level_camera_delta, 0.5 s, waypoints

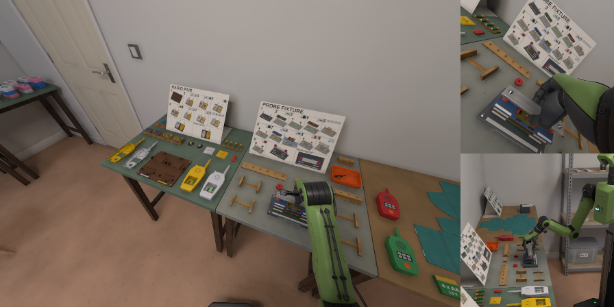R 265 602 367, 2 100 -2, 35 1 94, 25, tips 15 27 124, 24 66 125, 6 66 125, -10 43 56. Base. Camera 699, 0 69 73, 100 0 0

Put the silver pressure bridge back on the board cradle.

R500503500500500500511t500494500i500506500m500507500r500500502 B500500500
